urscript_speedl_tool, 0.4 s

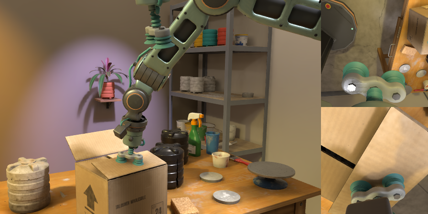R -86 279 833, -13 98 14, 99 14 -7, 0. L -3 -29 486, 13 96 24, -32 -19 93, 40. Camera 478, 0 14 99, 100 0 0

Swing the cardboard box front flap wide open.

speedl(in_tool([-0.004, 0.004, -0.038, 0.53, 0.54, 0.01]), a=5) # right
rq_move(255) # right
speedl(in_tool([0.000, -0.001, 0.000, 0.00, 0.00, 0.00]), a=5) # left
rq_move(0) # left
